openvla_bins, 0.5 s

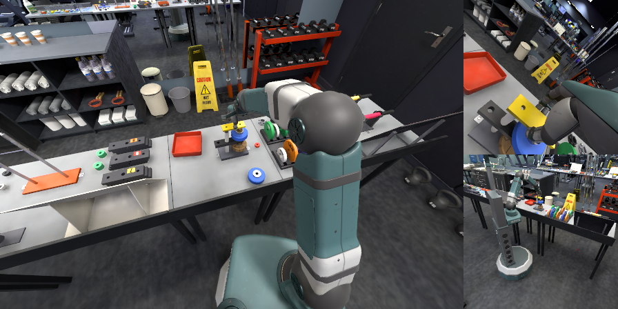R 8 -143 804, 0 61 79, -28 -76 58, 35, tips 15 21 125, 21 71 126, 4 71 125. Base. Head 11 53. Camera 1543, 0 -61 -79

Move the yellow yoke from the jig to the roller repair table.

189 143 109 128 141 146 54 128 128 128 128 128 128 128 128 128 128 128 128 128 128
